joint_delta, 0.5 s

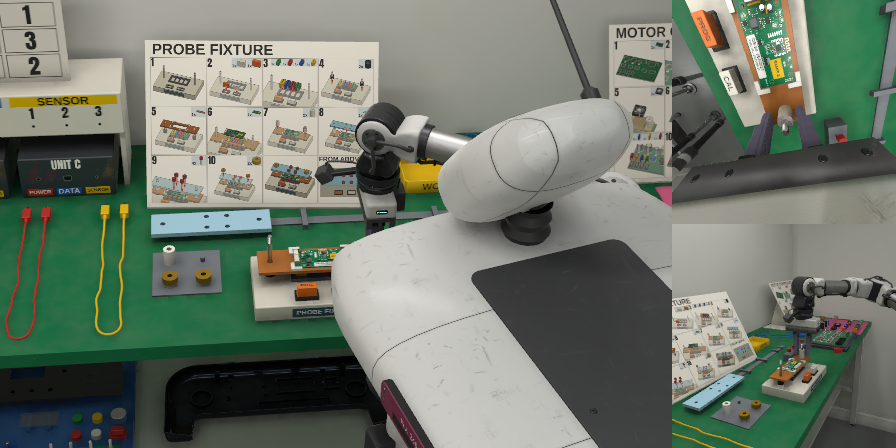R joints 66 104 -81 112 -74 93 -28, 680 -63 81, 0 0 -100, 97 -25 0, 32. Torso joints 505. Camera -642 568 1205, 74 -32 -60, -37 -93 3

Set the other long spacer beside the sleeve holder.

R500500500500501500500493
